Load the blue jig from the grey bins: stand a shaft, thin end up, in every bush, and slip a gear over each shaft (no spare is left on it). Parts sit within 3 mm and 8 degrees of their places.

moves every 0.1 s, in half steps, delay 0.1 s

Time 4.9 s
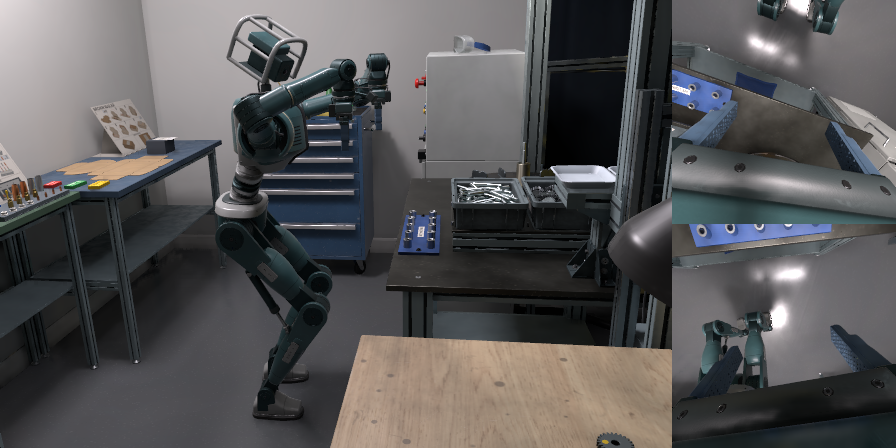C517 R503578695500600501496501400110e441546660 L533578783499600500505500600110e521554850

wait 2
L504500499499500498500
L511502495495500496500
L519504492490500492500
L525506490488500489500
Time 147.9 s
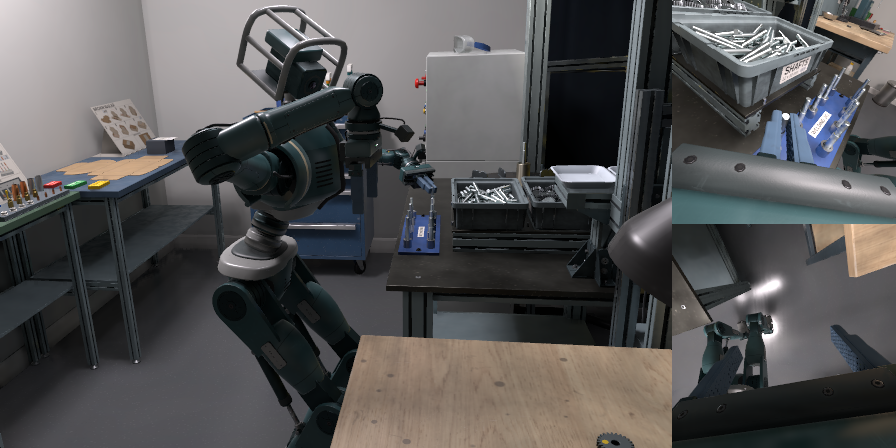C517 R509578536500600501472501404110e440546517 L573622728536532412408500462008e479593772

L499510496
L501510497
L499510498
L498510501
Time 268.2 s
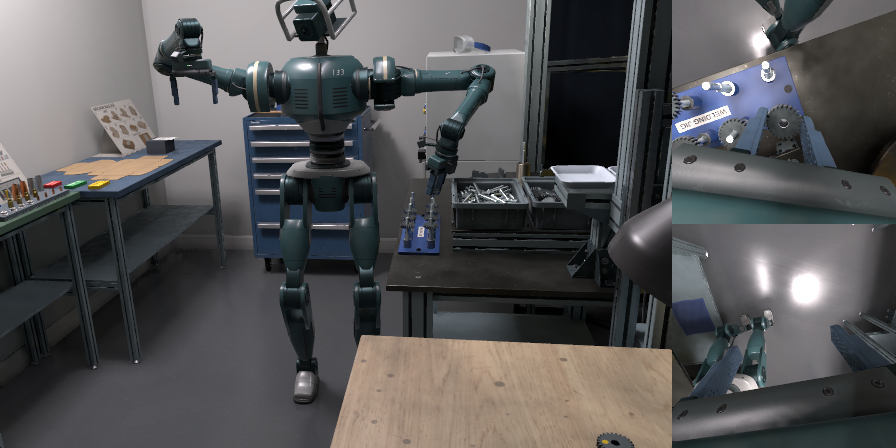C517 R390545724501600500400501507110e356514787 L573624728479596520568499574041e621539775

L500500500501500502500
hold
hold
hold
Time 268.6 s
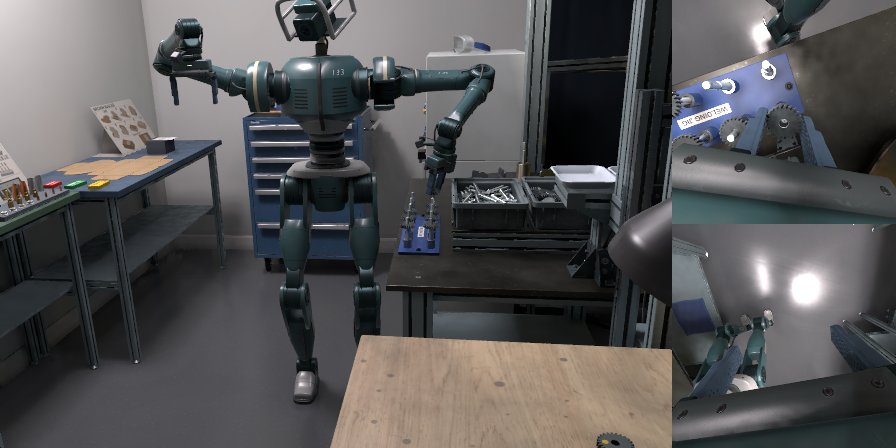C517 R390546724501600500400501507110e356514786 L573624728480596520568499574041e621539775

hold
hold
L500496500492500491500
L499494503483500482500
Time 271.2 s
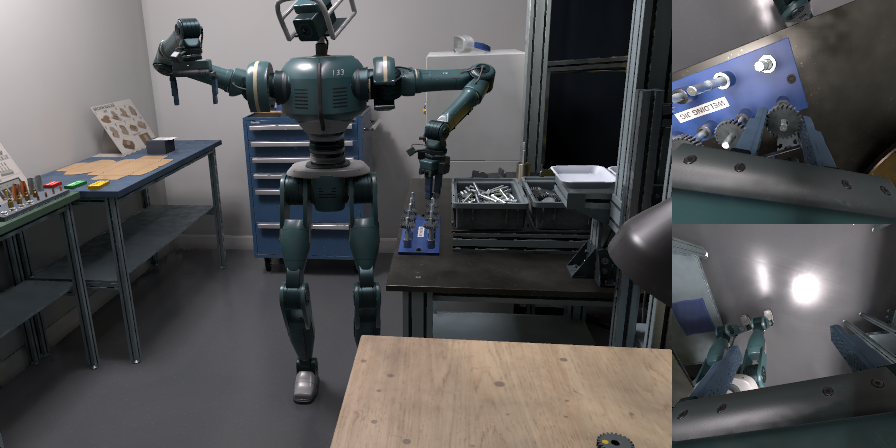C517 R390545724501600500400501507110e356514787 L573628729495600505568500574041e621539775

L500510500
L500510500
L500510500
hold
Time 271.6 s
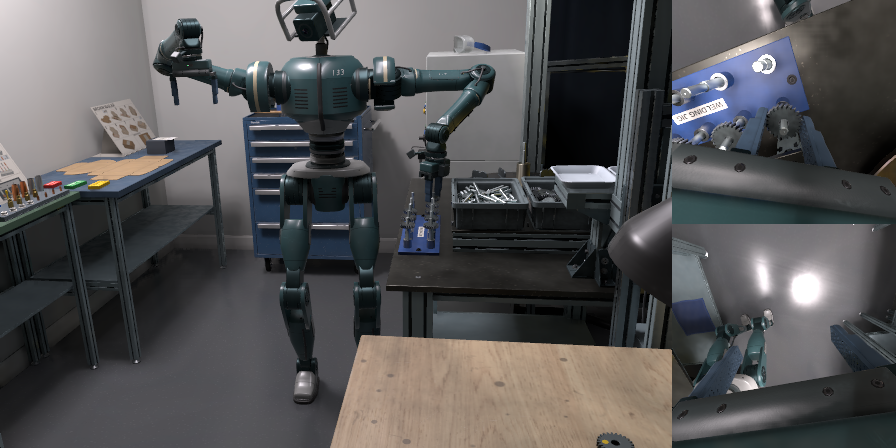C517 R390545724501600500400501507110e356514787 L573631729495600505568500574041e621539774

L500500500
hold
L500500500
hold
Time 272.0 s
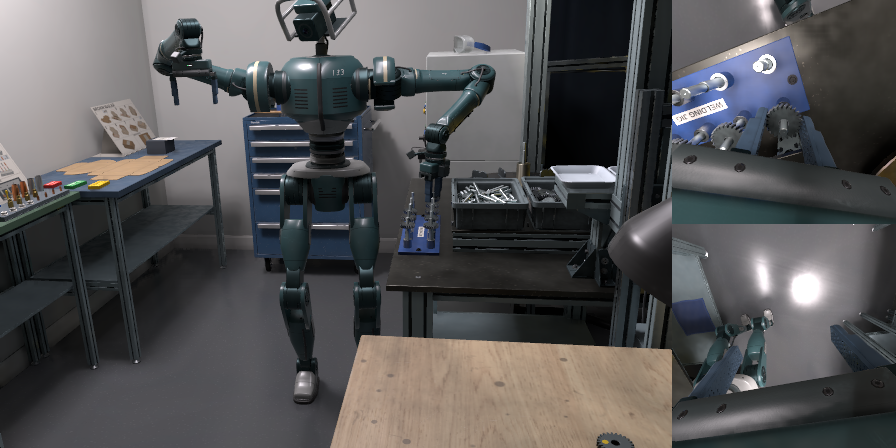C517 R390546724501600500400501507110e356514787 L572631729494600505568500574041e621539774

hold
hold
L500500500500500500514
L500500500500500500508
hold
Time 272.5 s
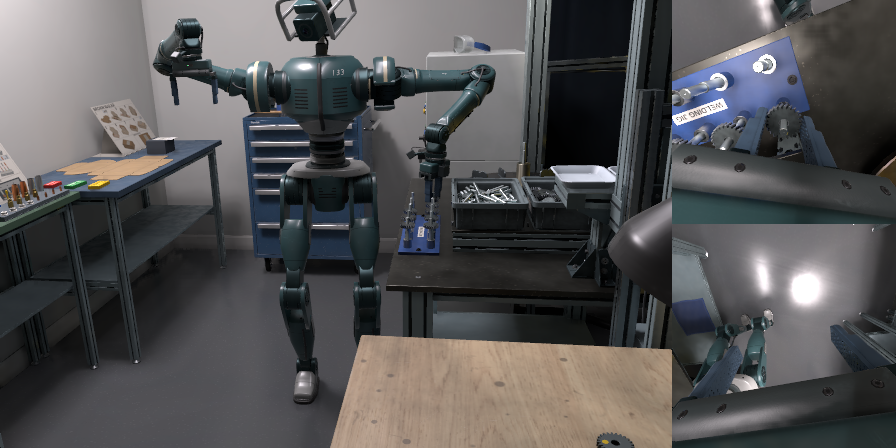C517 R390545724501600500400501507110e356514787 L572631729494600505568500574051e621539774

hold
hold
hold
hold
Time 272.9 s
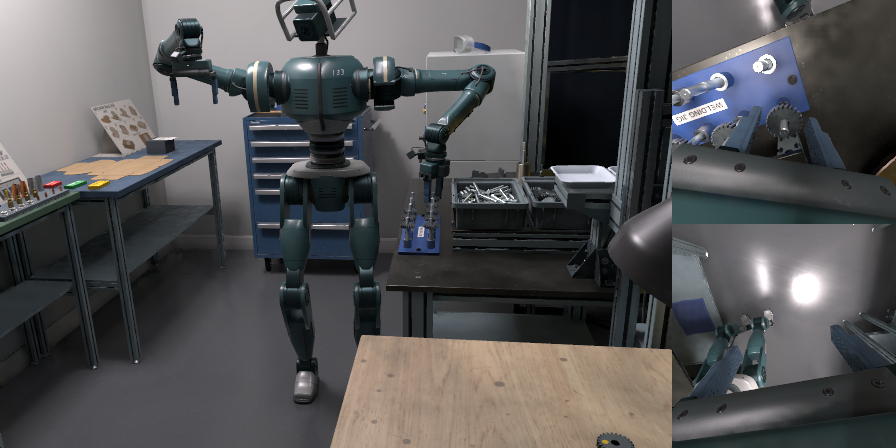C517 R390545724501600500400501507110e356514787 L572631729494600505568500574052e621539774

hold
L500498500
L500486500
L503470498
L508448494501494497500
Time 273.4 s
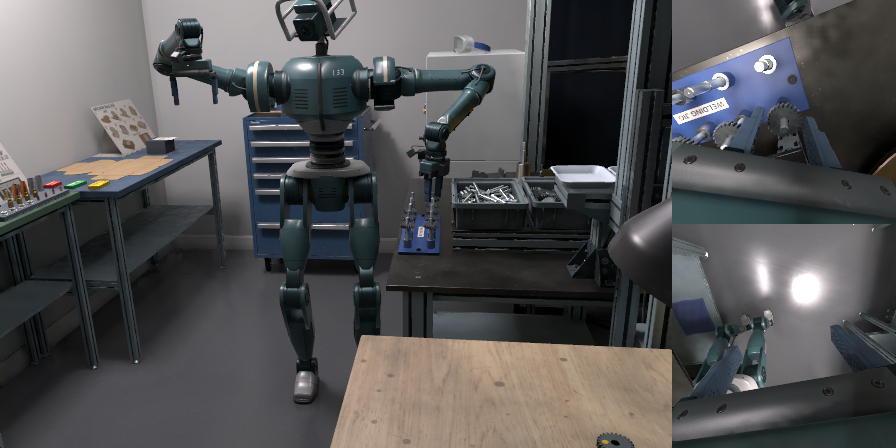C517 R390545724501600500400501507110e356514787 L573629729494600505568500574049e621539775

L515434487501484497500
L528432477498462494500
L541436468496440491500
L551444458493420490500
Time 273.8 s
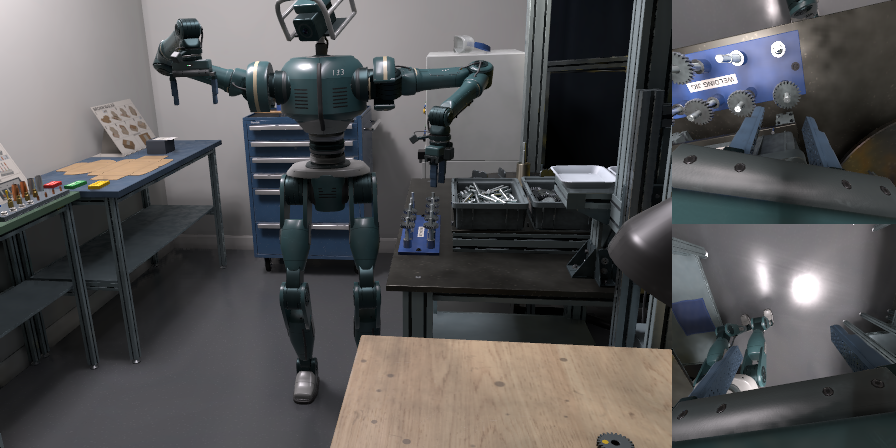C517 R390545724501600500400501507110e356514787 L578613724498600503546499589049e621535781

L560454453493408490500
L564464448491402490500
L565472446489402491500
L568478444484402491500
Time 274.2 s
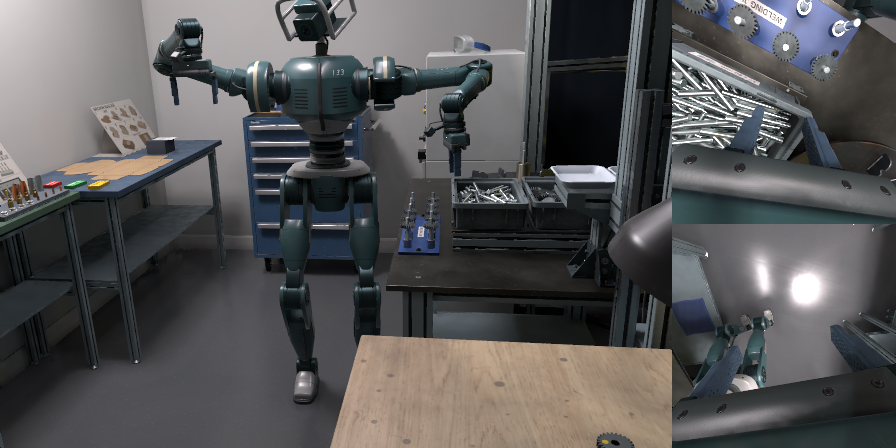C517 R390545724501600500400501507110e356514787 L590606715505600498487503599049e621535782

L568480444483402492500e503512486
L568484444481402493500
L571486445481404496500
L571490445477404498500
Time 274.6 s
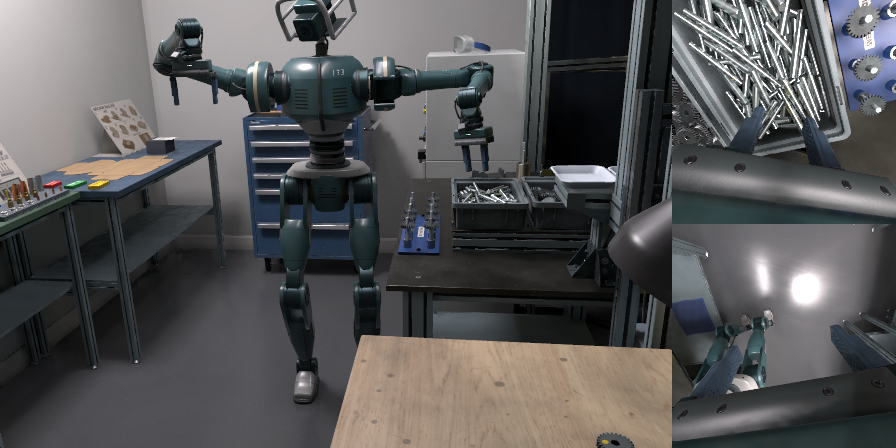C517 R390545724501600500400501507110e356514787 L605602703513599492425515564049e621537779

L570492443474404498500
L570494443473404499500
L572496442471404500500
L570496443468406502500
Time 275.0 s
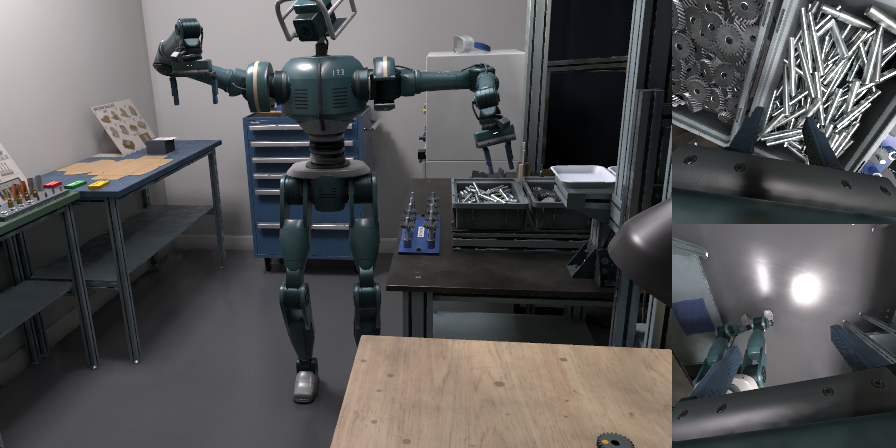C517 R390545724501600500400501507110e356514787 L620600691521597487402521496049e621538773

L570498443466408504500
L568500447467412505500
L561500451469420504500
L546498461473440503500
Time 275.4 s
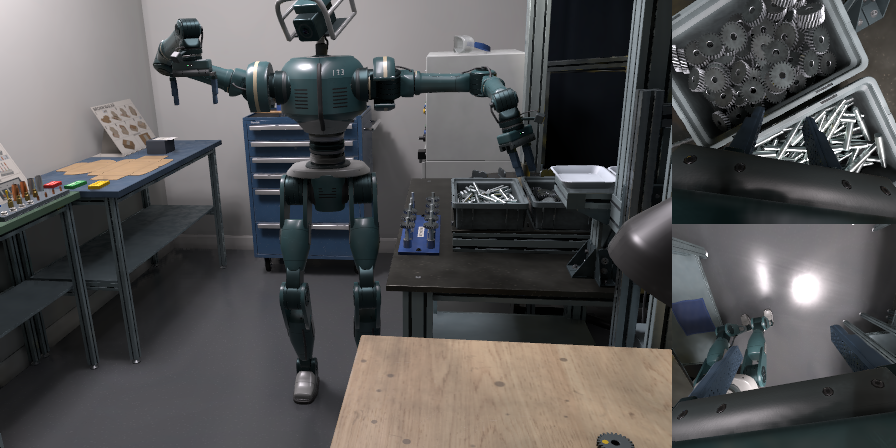C517 R390545724501600500400501507110e356514787 L635600679529594482427509432049e620541765

L529500475482462502500
L514500488491482501500
L505500497497494499500
hold
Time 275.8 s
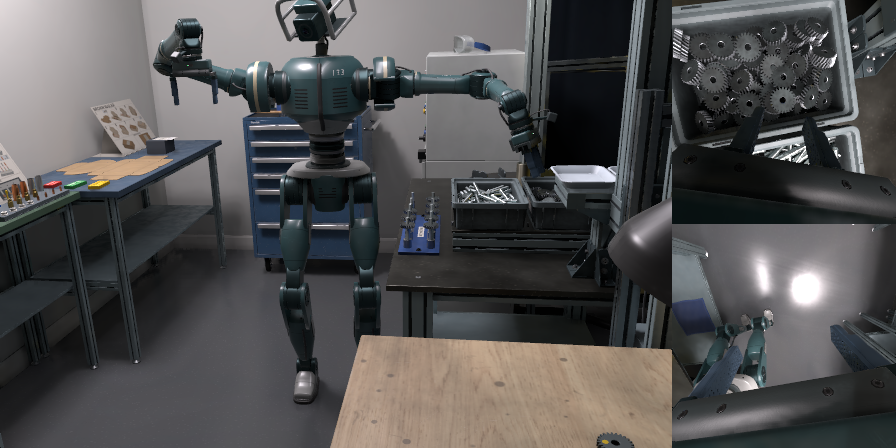C517 R390545724501600500400501507110e356514787 L640600674532592479446500416049e619542761

hold
hold
L502502499
L510510493499500498500
L518522488497500495500
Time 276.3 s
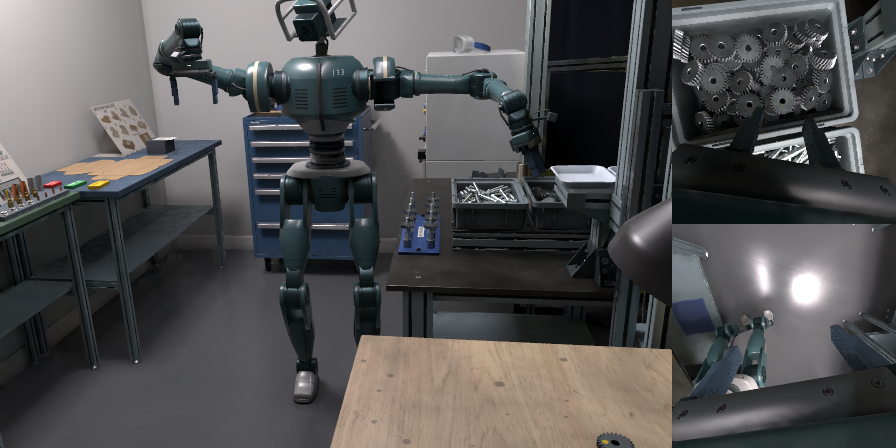C517 R390545724501600500400501507110e356514787 L641600674533592479446500416049e619542761

L525540483494500492500
L529552483493500490500e498506482
L522552485
L512542492496500498500
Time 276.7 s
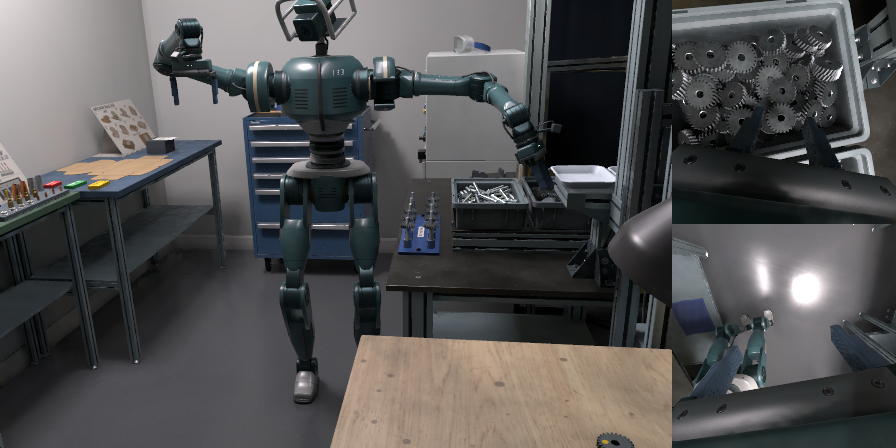C517 R390545724501600500400501507110e356514787 L646609671538589476446500416049e618544758

L503530501499500498500
L500516500
L499506498
L499506498
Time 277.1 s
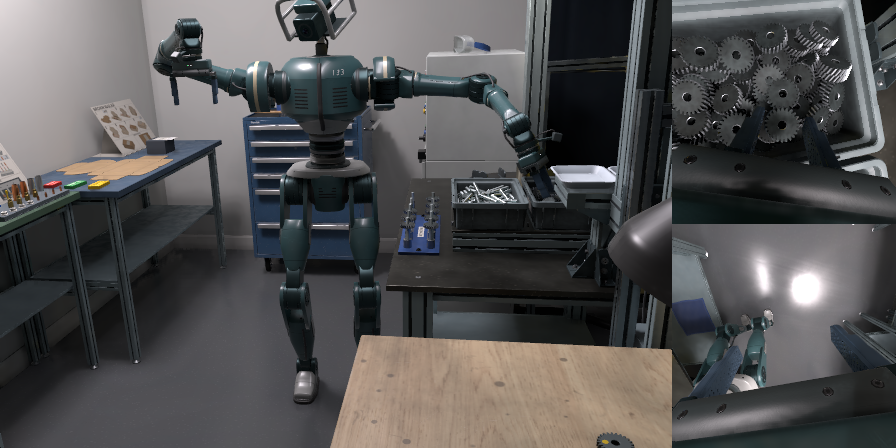C517 R390545724501600500400501507110e356514786 L647614671539589475446500416049e618545756

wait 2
L499506498500502500460
L499506498500502500460
L500504500503500501460
L502504503503498501490
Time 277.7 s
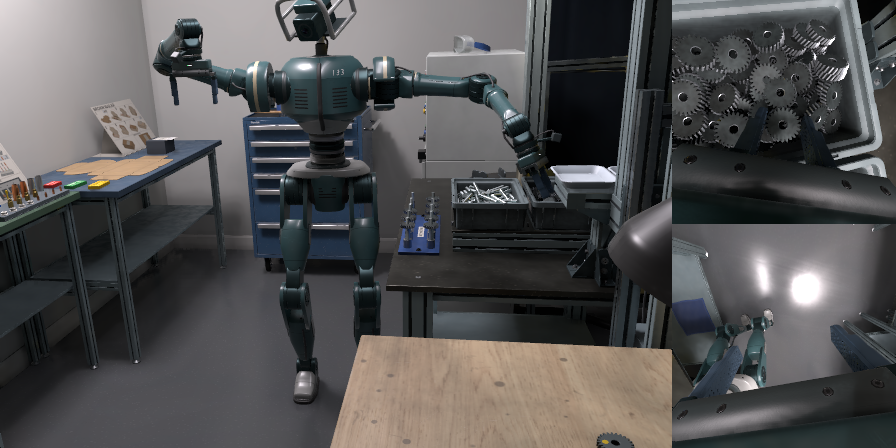C517 R390546724501600500400501507110e356514787 L646614670538588473445499416041e618545756

L502502503503498501490
L502492503503500501490
L501476502
L498442501504500507500
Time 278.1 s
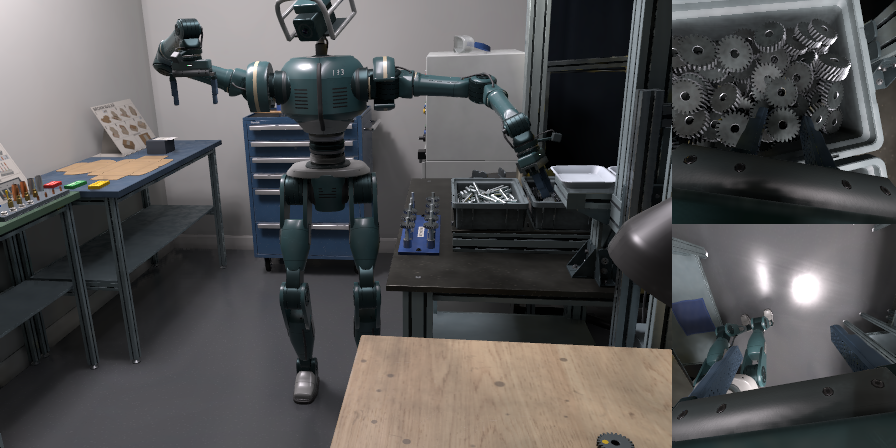C517 R390546724501600500400501507110e356514787 L647614670538589475446500416041e618545756

L497416502509500513500
L497418502510500515500
L496438501509500513500
L497468499
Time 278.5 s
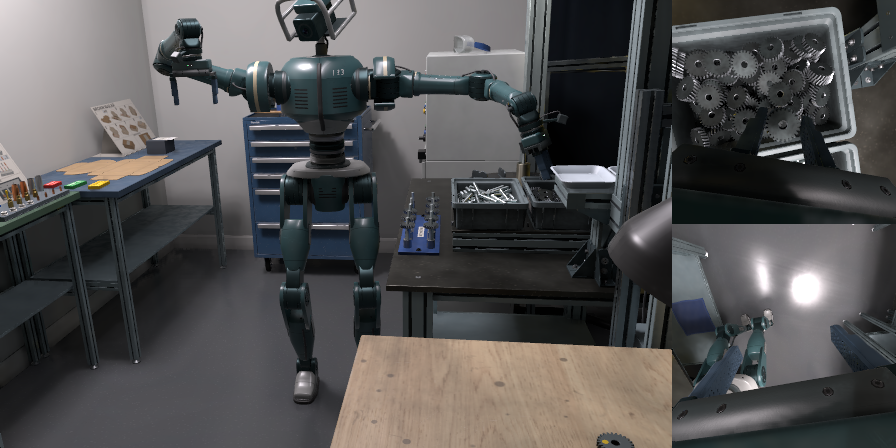C517 R390545724501600500400501507110e356514787 L646599671532593480446500416041e618543756

hold
L500500500
hold
L497500502502502499500
L482500510506514498500
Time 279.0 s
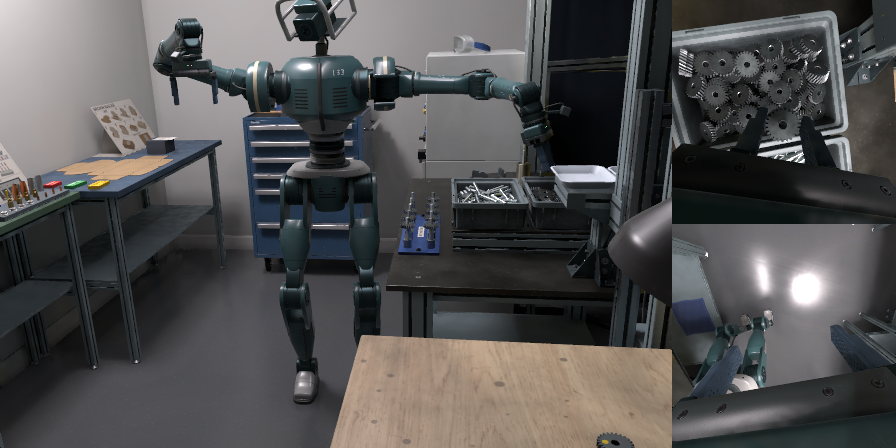C517 R390545724501600500400501507110e356514787 L646595671529594482446500416041e618542755

L462500519512530499500
L429498531519552499500
L401498543523572499500
L385500551526586499500
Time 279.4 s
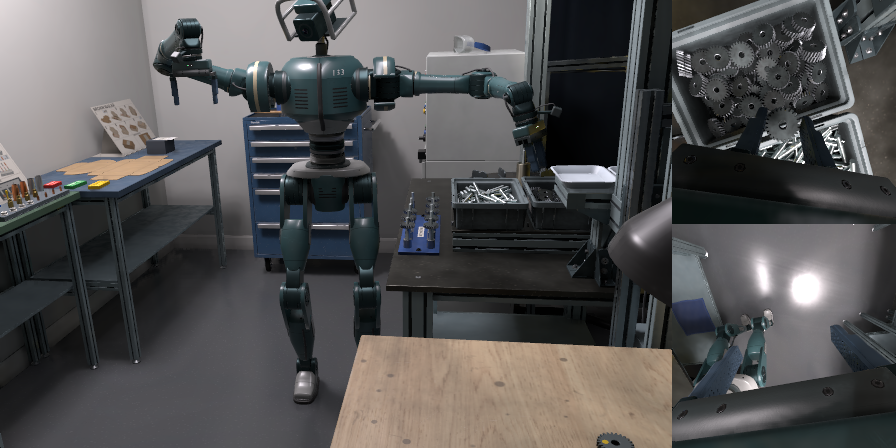C517 R390545724501600500400501507110e356514787 L635595675525595484424509436041e619541761

L378502556527592501500
L378504556526592502500
L377506557524594503500
L375508555522596504500
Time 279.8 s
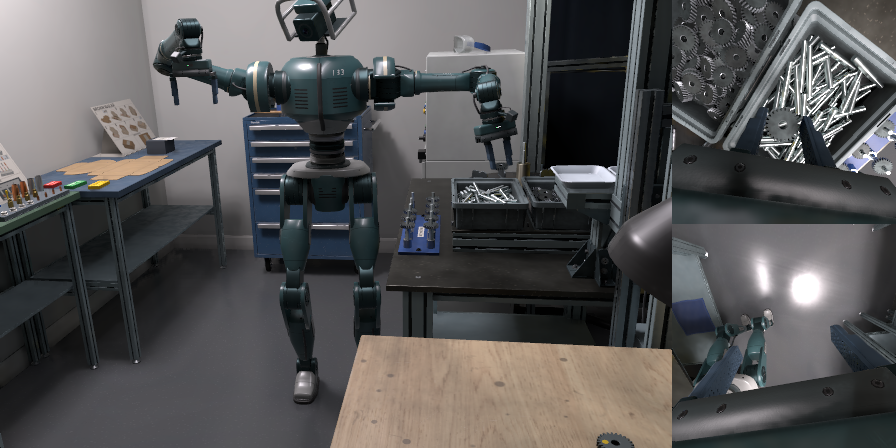C517 R390545724501600500400501507110e356514786 L609596687515598488401515499041e620540767

L375512555521596505500
L377516554516596506500
L377520554513596508500
L379526553511596509500
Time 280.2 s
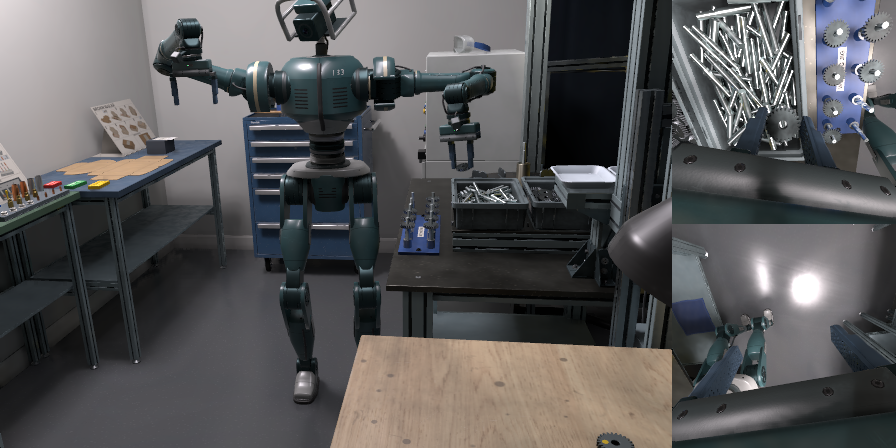C517 R390545724501600500400501507110e356514786 L586598698507600493419510558041e620540767

L383534552509594510500
L391548549507584510500e493514457
L402560544504570509500
L426568533503546508500
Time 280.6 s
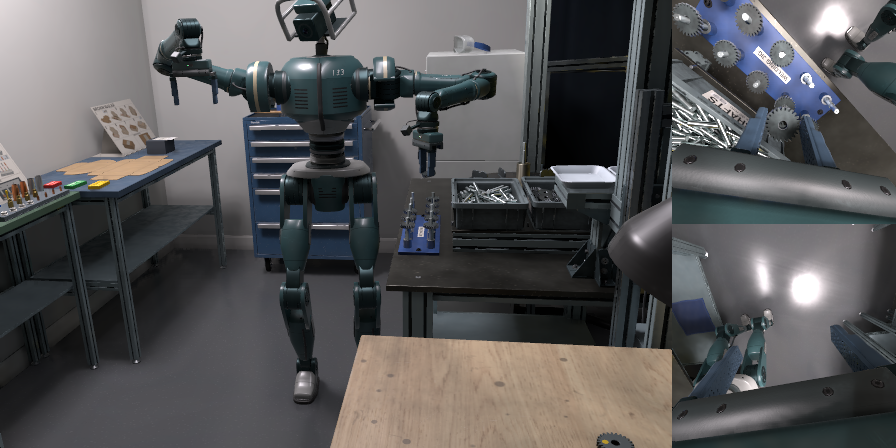C517 R390545724501600500400501507110e356513786 L559607710497600499479500598041e618544757

L452570522502524503500
L476552511499510503500
L491530504
L498512501
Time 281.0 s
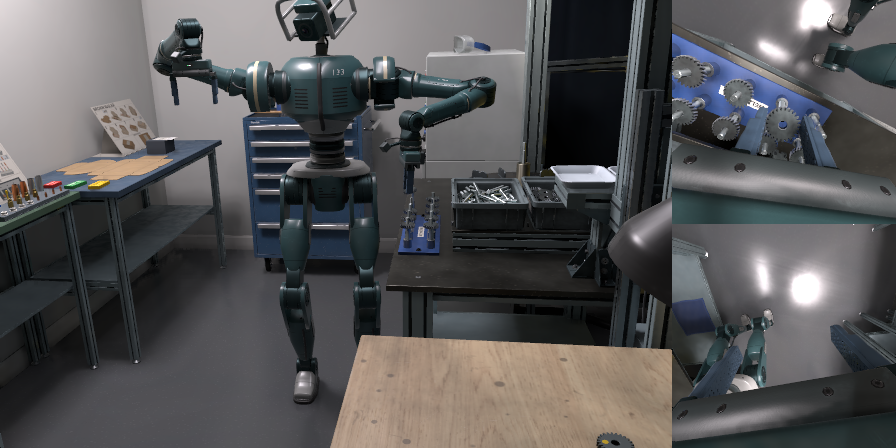C517 R390546724501600500400501507110e356514787 L550619714494600501496499600041e616548753

hold
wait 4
L499498498
hold
hold
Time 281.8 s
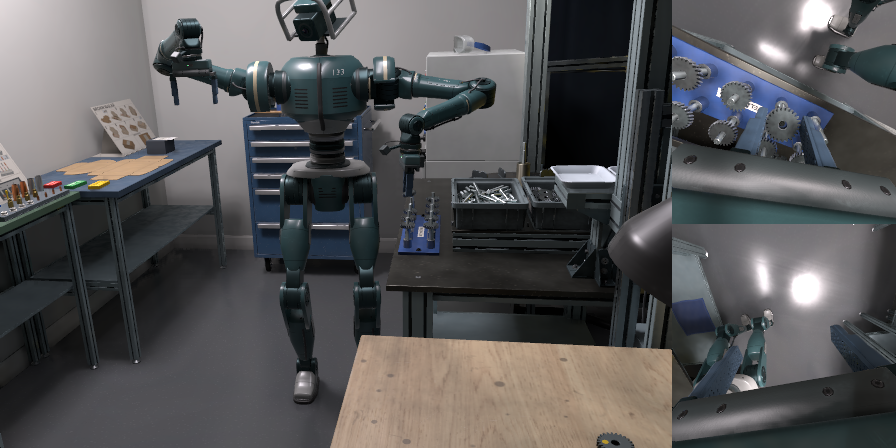C517 R390545724501600500400501507110e356514786 L550620714493600500496499600041e616548752

hold
L500502500501500497500
L500506500
L503508501501500497500
L506508501
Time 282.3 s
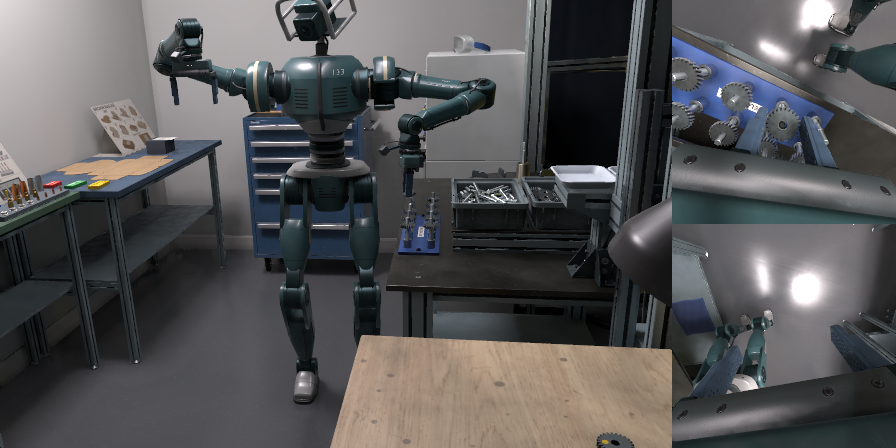C517 R390545724501600500400501507110e356514787 L550621714494600500496499600041e616549752

L506508501
L506506501
L506504501
L504504499499500506500
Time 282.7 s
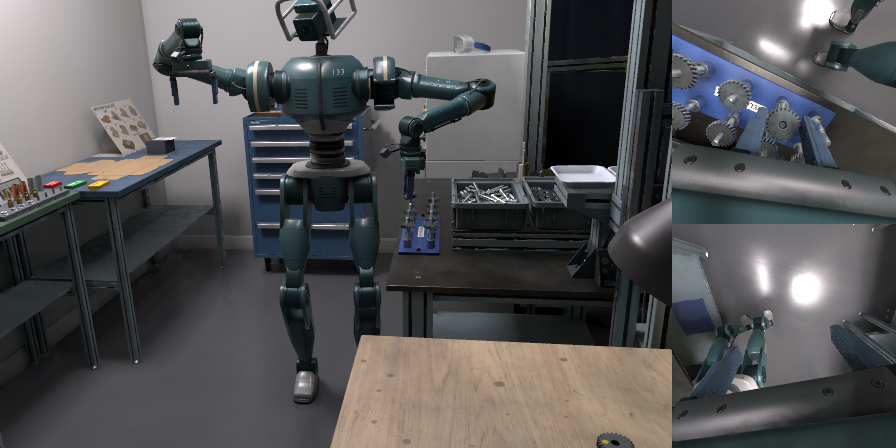C517 R390545724501600500400501507110e356514787 L551623714495600501496499600041e616549752

L502504499500500514500
L500502500500500522500
L500502500498500526500
L500506500499500527500
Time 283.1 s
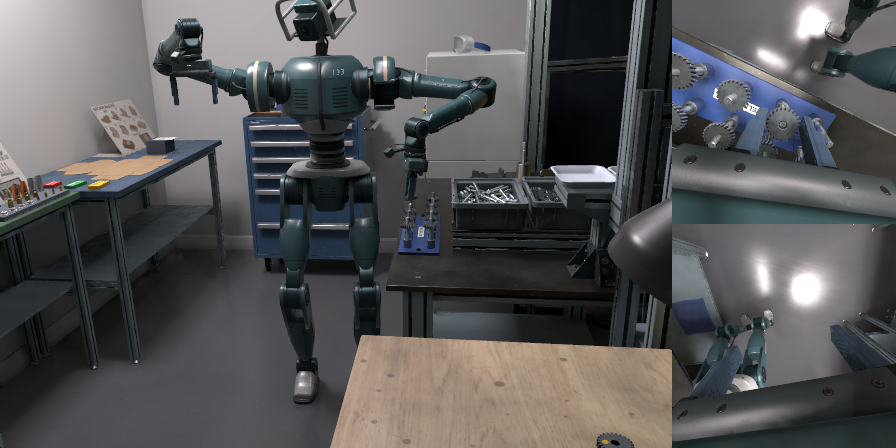C517 R390545724501600500400501507110e356514786 L551624714486599501496499600041e618547756

L500508500500500522500
L500508500499500513500
L501508502499500506500
L500508500499500503500
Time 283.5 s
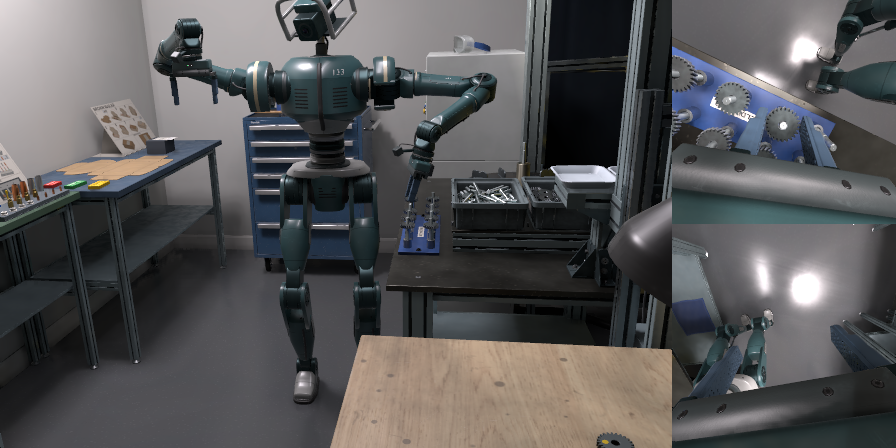C517 R390545724501600500400501507110e356514787 L552625714471596500496499600041e619545762

L500510500
L500510500
L500510500
L500510500
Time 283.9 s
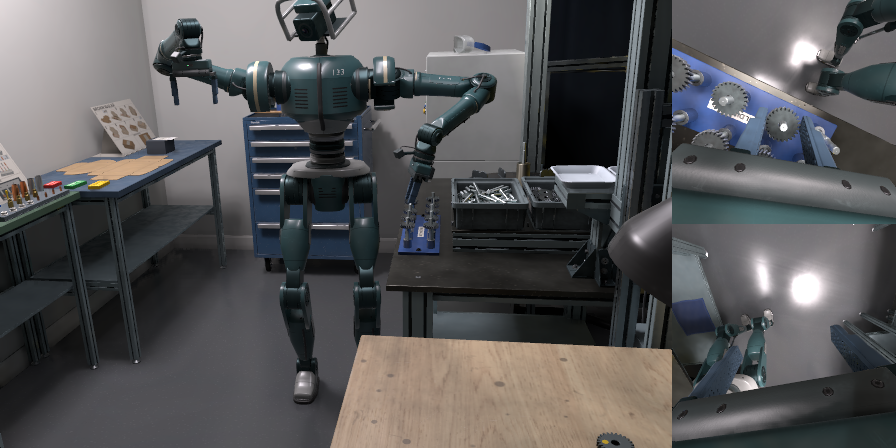C517 R390545724501600500400501507110e356514786 L552627714470595499496499600041e619546762

L500510500
L500508500
L500506500
hold
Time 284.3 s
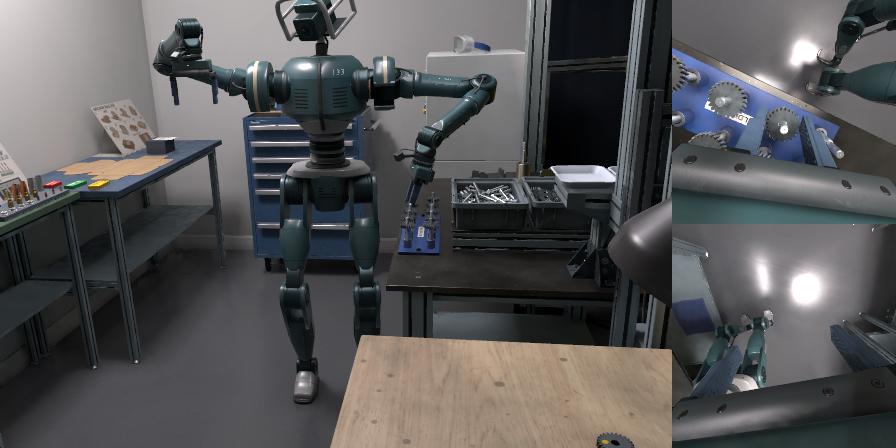C517 R390545724501600500400501507110e356514786 L552629714470595500496499600041e619546761

hold
L501502502500500500514
L501502502500500500508
hold
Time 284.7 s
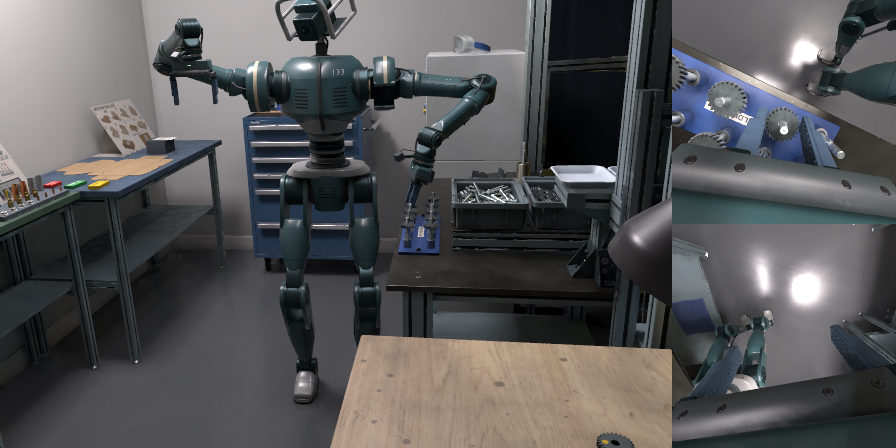C517 R390545724501600500400501507110e356514786 L552630714470595499496499600045e619546761

hold
L499492498
L499476498
L503448498500498500500
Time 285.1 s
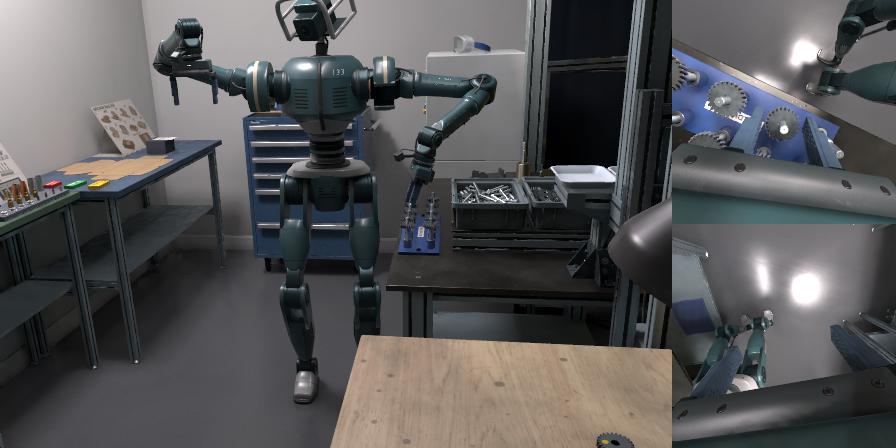C517 R390545724501600500400501507110e356514786 L552628714470595500496499600049e619546761

L511418495500494500500
L529404490500486500500
L554410480499476498500
L578428469499468498500
